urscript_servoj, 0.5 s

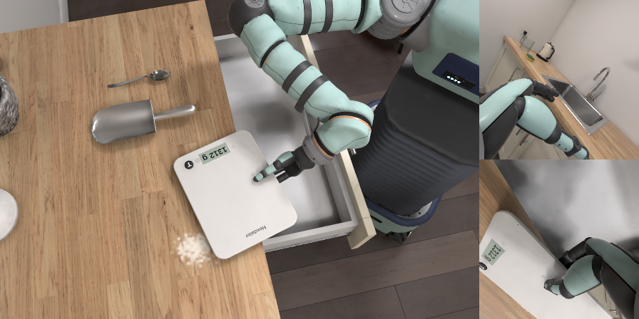R joints 97 75 -70 129 90 -123 -33, 579 -282 918, 86 -50 -5, -4 2 -100, 9, tips 13 25 104, 18 47 106, 4 48 105. L joints 64 49 -2 121 66 -78 132, 620 148 1086, 43 -89 -15, -90 -44 1, 81, tips 13 10 103, 18 -89 104, 3 -89 105. Torso joints 103. Camera 837 -162 1694, -33 -21 -92, -54 84 0
servoj([1.6923, 1.3119, -1.2292, 2.2497, 1.5678, -2.1537, -0.5817]) # right
rq_move(226) # right
set_thumb([0.013, 0.025, 0.104]) # right
set_index([0.018, 0.047, 0.106]) # right
set_middle([0.004, 0.048, 0.105]) # right
servoj([1.1091, 0.8498, -0.0359, 2.1036, 1.1556, -1.3647, 2.2984]) # left
rq_move(0) # left
set_thumb([0.013, 0.010, 0.103]) # left
set_index([0.018, -0.089, 0.104]) # left
set_middle([0.003, -0.089, 0.105]) # left
set_torso([0.103])

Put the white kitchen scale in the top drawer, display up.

servoj([1.7224, 1.3097, -1.2364, 2.2638, 1.5911, -2.1987, -0.5435]) # right
rq_move(255) # right
set_thumb([0.016, 0.052, 0.093]) # right
set_index([0.016, 0.028, 0.097]) # right
set_middle([0.004, 0.039, 0.101]) # right
servoj([1.1080, 0.8509, -0.0346, 2.1061, 1.1564, -1.3655, 2.2998]) # left
